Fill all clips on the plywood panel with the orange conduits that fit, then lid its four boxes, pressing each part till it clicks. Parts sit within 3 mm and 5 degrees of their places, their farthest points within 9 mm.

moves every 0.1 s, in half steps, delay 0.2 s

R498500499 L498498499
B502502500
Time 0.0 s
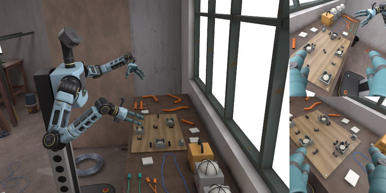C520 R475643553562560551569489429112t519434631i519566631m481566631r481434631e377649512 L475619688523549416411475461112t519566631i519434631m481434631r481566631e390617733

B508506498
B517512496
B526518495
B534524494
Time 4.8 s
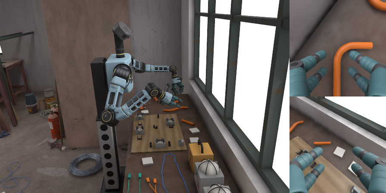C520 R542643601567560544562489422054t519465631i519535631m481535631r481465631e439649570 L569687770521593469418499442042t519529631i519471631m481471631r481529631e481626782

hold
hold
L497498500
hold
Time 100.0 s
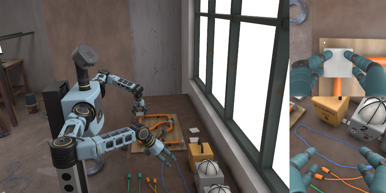C520 R516663486549582529551500414080t519452631i519548631m481548631r481452631e422614432 L480688674500595531600499502020t519518631i519482631m481464631r481537632e413615687

L512456492500506500500t500533499i500468499m500479499r500519499
L540446473503518500500t500523500i500476500m500486500r500512499
L571452454506530499500t500509500m500497500r500502500
L595468440508540499500i500497500m500505500r500495500
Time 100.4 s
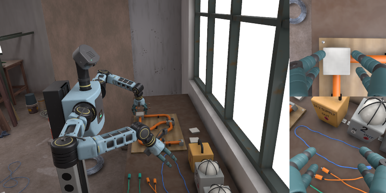C520 R516662486549582529551500414080t519452631i519548631m481548631r481452631e422614432 L481684673500595530600500499071t519545631i519459631m481447631r481552632e414615687

L604484435510544498500m500507500
L607494432511544496500t500499500
L604500432511544496500
L605500431509546495500e600508468
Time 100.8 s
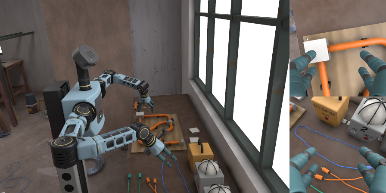C520 R516663486549582529551500414080t519452631i519548631m481548631r481452631e422614432 L497679663508594533597500476081t519549631i519452631m481450631r481549632e432618686

L607500432509546495500e594504463
L608500433508546493500e588504458
L607500435509546492500e585502453
L607500435508546491500
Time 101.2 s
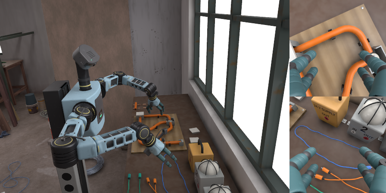C520 R516662486549582529551500414080t519452631i519548631m481548631r481452631e422614432 L516679651519592535587501451080t519548631i519452631m481451631r481549631e449619679

L607498435508546491500
L607498435508546491500
L605500433506546489500
L607500435506548489500
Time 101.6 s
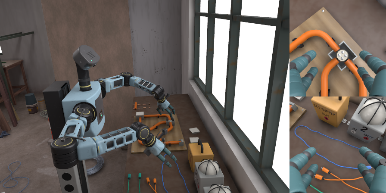C520 R516662486549582529551500414080t519452631i519548631m481548631r481452631e422614432 L535679639531589533571501430080t519548631i519452631m481452631r481549631e462619670

L607500435504548488500
L608500436504546488500
L606504436504546488500
L602516441503544487500
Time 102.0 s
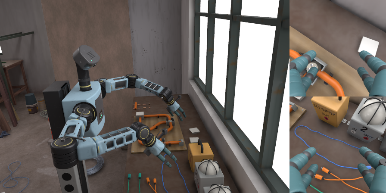C520 R516663485549582529551500414080t519452631i519548631m481548631r481452631e422614432 L555679627544586525549501413080t519548631i519452631m481452631r481549631e472621659

L591530448503540487500
L565540465502528491500
L535544482501516493500
L512534494
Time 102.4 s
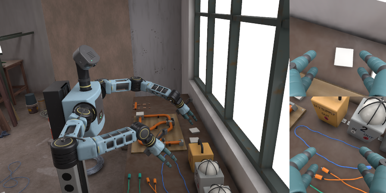C520 R516663485549582529551500414080t519452631i519548631m481548631r481452631e422614432 L572682616554583515526500403080t519548631i519452631m481452631r481549631e479624647

hold
hold
hold
hold
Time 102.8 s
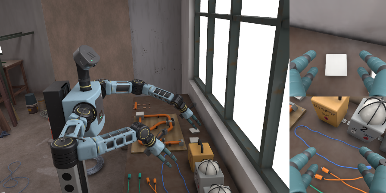C520 R516663485549582529551500414080t519452631i519548631m481548631r481452631e422614432 L575687614556582512522500402080t519548631i519452631m481452631r481549631e479626645

hold
hold
L496498505
hold
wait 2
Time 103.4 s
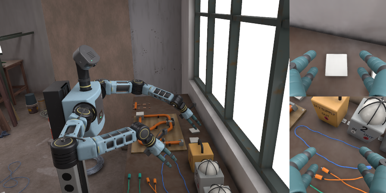C520 R516663485549582529551500414080t519452631i519548631m481548631r481452631e422614432 L575687615556582512522500402080t519548631i519452631m481452631r481549631e479626646

hold
L496516502t500496500i500503500m500504500r500496500
L496532502
L496544502t500498500i500505500m500504500
L497544503t500489499i500519499m500518499r500483499
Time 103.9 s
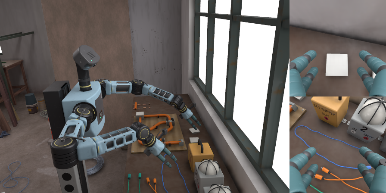C520 R516663485549582529551500414080t519452631i519548631m481548631r481452631e422614432 L575690615556582512522500402076t519545631i519454631m481454631r481546631e479627645

L497538503t500497500i500506500m500506500r500495500
L497528500500500500500t500501500i500497500m500498500r500502500
L496518502
hold
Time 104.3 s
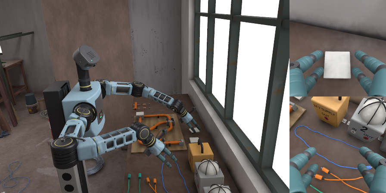C520 R516663485549582529551500414080t519452631i519548631m481548631r481452631e422614432 L575697615556582512522500402063t519541631i519462631m481462631r481539631e479631644

hold
hold
hold
Lt500483500i500515500m500515500r500484500
Lt500479500i500514500m500511501r500488501
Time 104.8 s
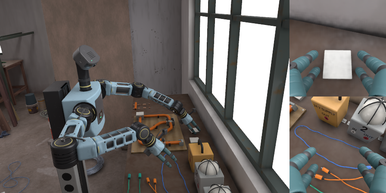C520 R516663485549582529551500414080t519452631i519548631m481548631r481452631e422614432 L575698615556582513522500402072t519544631i519456631m481456631r481544632e479631643

Lt500479500i500513500m500516499r500484499
Lt500487499i500511500m500516498r500484498
Li500510500
Li500510500
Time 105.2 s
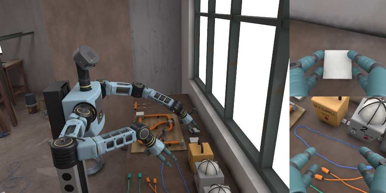C520 R516663485549582529551500414080t519452631i519548631m481548631r481452631e422614432 L575698615556582513522500402036t519522631i519470631m481464632r481535632e479631643

Li500508500
hold
Li500503500
hold
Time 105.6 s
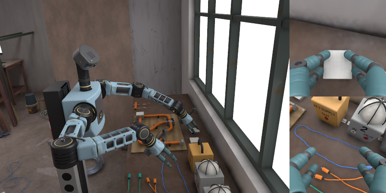C520 R516663485549582529551500414080t519452631i519548631m481548631r481452631e422614432 L575698615556582513522500402023t519519631i519480631m481465632r481535632e479631643

hold
L497476500
L496452502
L484422510500502500500
L467410522500504500500
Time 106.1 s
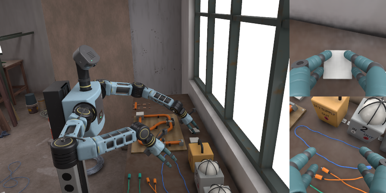C520 R516663485549582529551500414080t519452631i519548631m481548631r481452631e422614432 L575696615556582512522500402021t519519631i519481631m481465632r481535632e479630644

L443416542500508500500
L422436558500512500500
L405462570500514500500
L397482573500516500500e411480600
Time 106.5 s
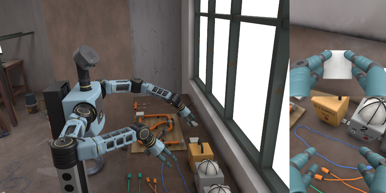C520 R516663485549582529551500414080t519452631i519548631m481548631r481452631e422614432 L569682619557582511519500402021t519519631i519481631m481465632r481535632e473623658

L394496574500516500500e403484591
L394502574500516500500
L398508572500514500500
L405514567500514500500
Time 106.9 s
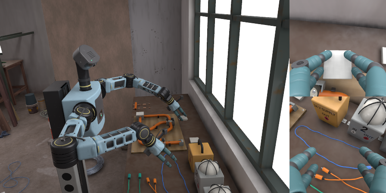C520 R516662486549582529551500414080t519452631i519548631m481548631r481452631e422614432 L552679632558581506510500400021t519519631i519481631m481465632r481535632e456620675

L429522550
L454530532499508502500
L477524515
hold
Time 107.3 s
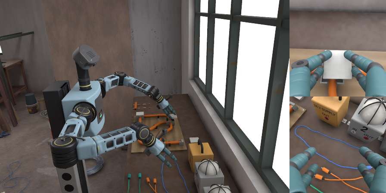C520 R516662486549582529551500414080t519452631i519548631m481548631r481452631e422614432 L537681642559581501502500400021t519519631i519481631m481465632r481535632e442620683

hold
hold
hold
L496506502503500500500
